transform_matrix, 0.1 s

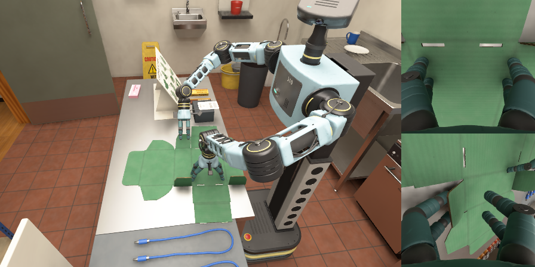R 496 -131 56, 4 61 -79, 7 79 61, 47, tips 19 -32 131, 19 31 131, -19 31 131, -19 -32 131. L 414 91 14, 0 0 -100, 100 -8 0, 112, tips 19 66 131, 19 -67 131, -19 -67 131, -19 66 131. Base. Camera 548 727 834, -11 -74 -66, -99 13 2
right matrix: -0.997 0.068 0.044 0.496 0.081 0.790 0.608 -0.131 0.007 0.610 -0.793 0.056; gripper: 0.047; thumb: 0.019 -0.032 0.131; index: 0.019 0.031 0.131; middle: -0.019 0.031 0.131; ring: -0.019 -0.032 0.131
left matrix: 0.082 0.997 0.000 0.414 0.997 -0.082 0.003 0.091 0.003 0.000 -1.000 0.014; gripper: 0.112; thumb: 0.019 0.066 0.131; index: 0.019 -0.067 0.131; middle: -0.019 -0.067 0.131; ring: -0.019 0.066 0.131
base: 0.000 0.000 0.000

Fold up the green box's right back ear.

right matrix: -0.997 0.078 0.027 0.500 0.082 0.908 0.411 -0.106 0.008 0.411 -0.911 0.066; gripper: 0.046; thumb: 0.018 -0.030 0.131; index: 0.019 0.032 0.131; ring: -0.019 -0.031 0.131
left matrix: 0.081 0.997 -0.005 0.413 0.997 -0.081 0.004 0.092 0.004 -0.006 -1.000 0.005; gripper: 0.102; thumb: 0.018 0.064 0.131; index: 0.019 -0.063 0.132; middle: -0.019 -0.063 0.133; ring: -0.019 0.062 0.133
